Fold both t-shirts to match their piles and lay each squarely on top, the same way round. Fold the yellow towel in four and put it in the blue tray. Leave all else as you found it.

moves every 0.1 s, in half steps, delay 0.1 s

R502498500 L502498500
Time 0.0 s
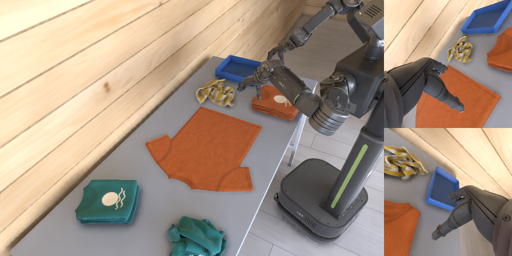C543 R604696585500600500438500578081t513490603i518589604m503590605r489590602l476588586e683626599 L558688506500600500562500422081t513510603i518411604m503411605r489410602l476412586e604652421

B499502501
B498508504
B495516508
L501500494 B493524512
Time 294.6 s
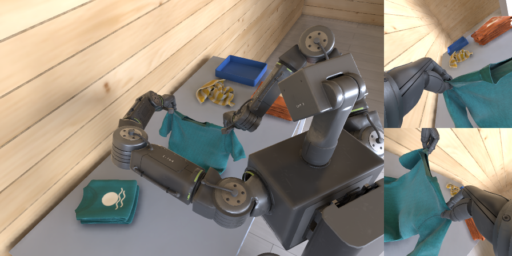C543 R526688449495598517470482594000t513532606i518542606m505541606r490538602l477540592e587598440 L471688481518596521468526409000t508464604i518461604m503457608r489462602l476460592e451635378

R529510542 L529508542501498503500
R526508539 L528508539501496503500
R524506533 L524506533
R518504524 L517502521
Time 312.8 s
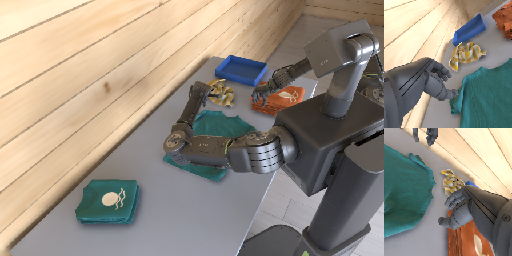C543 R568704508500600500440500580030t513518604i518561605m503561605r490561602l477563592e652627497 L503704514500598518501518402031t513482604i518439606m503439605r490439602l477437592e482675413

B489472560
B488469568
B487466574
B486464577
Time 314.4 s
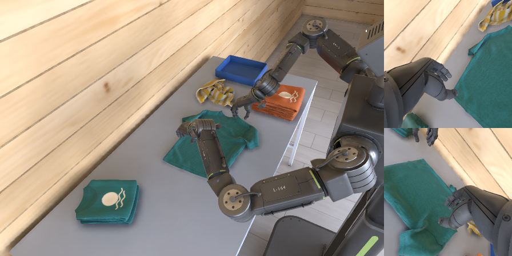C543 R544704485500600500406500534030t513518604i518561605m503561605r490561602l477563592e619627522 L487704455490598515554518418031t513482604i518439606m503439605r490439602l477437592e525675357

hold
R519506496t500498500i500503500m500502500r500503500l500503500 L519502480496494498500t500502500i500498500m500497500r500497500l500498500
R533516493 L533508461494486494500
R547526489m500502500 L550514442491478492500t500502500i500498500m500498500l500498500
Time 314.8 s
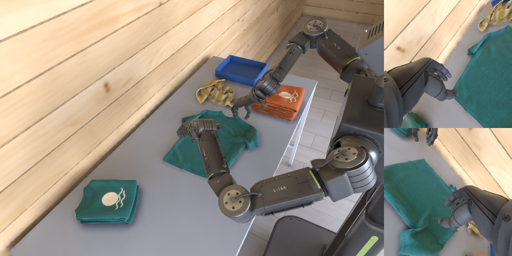C543 R546704485500600500406500534032t513517604i518562605m503562605r489563602l477564592e619627522 L488704454491599514555517418032t513483604i518438606m503438605r490438602l477436592e525675357

R555532487 L559520434487474489500
R558538488500502500500e525548516 L566528430486472487500
R558542488500504500500e525552516 L567534432486470487500
R554546485500508500500 L568540433486468487500e508500461
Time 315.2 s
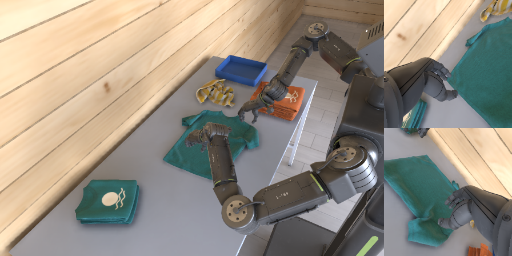C543 R554710483500600500406500534035t513516604i518563605m503563605r489564602l477566592e623632524 L497707443495600507567509426035t513484604i518437606m503437605r490436602l477435592e527677350

R551546485500512500500 L568546438487468489500e502488464
R546548483500518500500 L568552445492470493500e498480469
R541546483500522500500 L567556452495472496500e498482476
R535544485500522500500 L566558462498474497500e497484486
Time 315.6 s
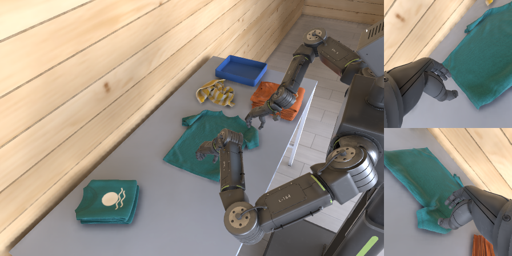C543 R562717481500600500409500541035t513516604i518564605m503563605r489564602l477566592e625639526 L508715433499600501579501439035t513484604i518437606m503437605r490436602l477435592e528676343

R529540486500520500500 L559554471499476498500e495488496
R520528491 L540536482e497492502
L523520492e498496504
L510506497
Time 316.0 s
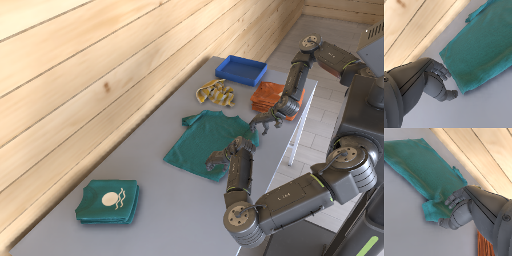C543 R566723479500600500413500550035t513516604i518564605m503563605r489564602l477566592e623645525 L516723429499600500586501449035t513484604i518437606m503437605r490436602l477435592e527674341

hold
hold
hold
R502508499500492500500r500497500l500497500 L504508502t500499500i500502500m500502500r500504500l500504500
R501518502500482500500t500508499i500497500m500498499 L506518506t501491499i500505499
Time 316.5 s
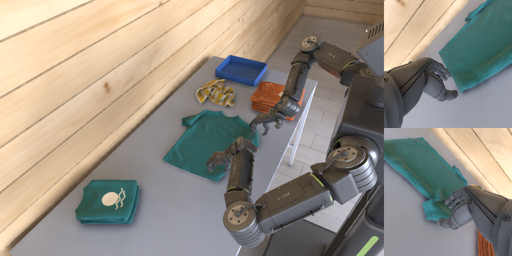C543 R566724479500600500414500550035t513516604i518564605m503563605r489564602l477565592e623646525 L517723429500600500586500449035t513484604i518437606m503437605r490436602l477435592e527674341

R499528503500472500500t500502500i500499500m500498500r500498500l500499500e523514508 L506528510t500497500i500503500r500501500l500502500
R500532504500466500500t500505500i500497500m500498500r500499500l500499500e532526507 L506534510t500495499i500503499m500502499r500502500l500501500
R499536503500462500500t501514497i499492499m500495499e536536507 L506538510t501486496i500509498m500505499r500501500
R499538503500462500500t500501500i500499500m500499500e539538508 L505540509t500499500i500501500m500501500
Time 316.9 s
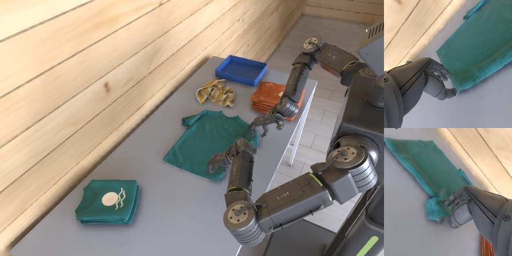C543 R566728480500600500407500537028t513521604i518561605m503561605r490561602l477563592e625648526 L518728430500600500586500449025t513478604i518442605m503439605r490440602l477438592e528676343

R499540503499464503500t499495501e530532504 L504540507t500493499i500504500m500502500
R501542502499468503500e524528502 L504542502t499509502i500495501m500500501
R502542499e519532501 L503542501
R502540499500488500500e510534497 L502540499
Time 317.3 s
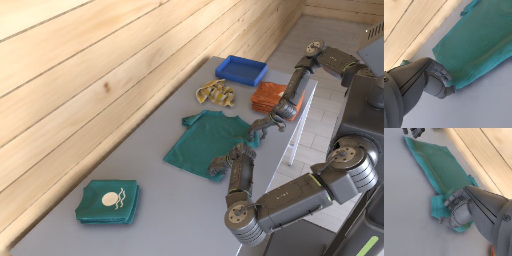C543 R565735480500600500402500518028t512520604i518560605m503560605r490561602l477563592e630653527 L518735432500600500586500449020t513475604i518444605m503442605r490440602l477439592e529679345

R502536499e505530497 L502536499
R502532499e497524495 L502532499
Re496512498 L502522499
R502512499
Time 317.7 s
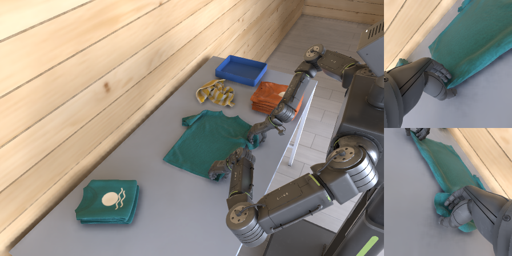C543 R565741480500600500401500514029t512519604i518560605m503560605r490561602l477563592e632658526 L518741432500600500586500449026t512480604i518441605m503442605r490440602l477439592e530682345

Rm500501501 Lm500498500
Lm500498501
hold
Ri500500501
R502506499t501505500i500496500m500497501r500496500l500496500 Lt500495500i500503501m500503501r500504500l500505500
R500506500i500496500 L499508498
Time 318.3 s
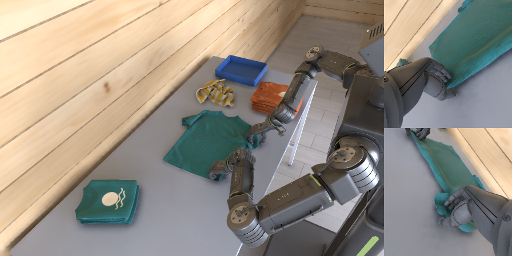C543 R565741480499600501401499514029t512519604i518560605m503560604r490561602l477562592e631659526 L518741432499600500586501449026t512480604i517442605m503442604r490441602l477439592e530682345

R496506500t500505500i500495500m500497501r500496500l500496500 L497508499i500504500m500504500r500504500l500505500
R496504500t500504500i500496500m500497501r500496500l500495500 L497508499t500496500i500505500m500504500r500504500l500505500
R496504500t500504500i500495500m500497501r500496500l500495500 Li500505500m500504500r500504500l500505500
R496506500t500504500i500495500m500497501r500496500l500494500 L500508500t500497500m500504501r500504500l500505500
